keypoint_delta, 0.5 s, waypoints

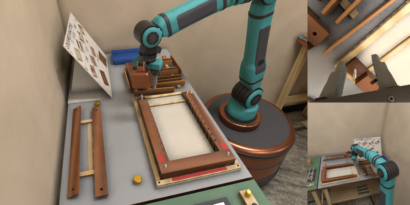R -16 525 780, 1 100 -1, 97 -1 -26, 44. Camera 607, 1 62 78, 100 -2 0

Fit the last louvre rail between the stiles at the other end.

R422515674499500471499501536
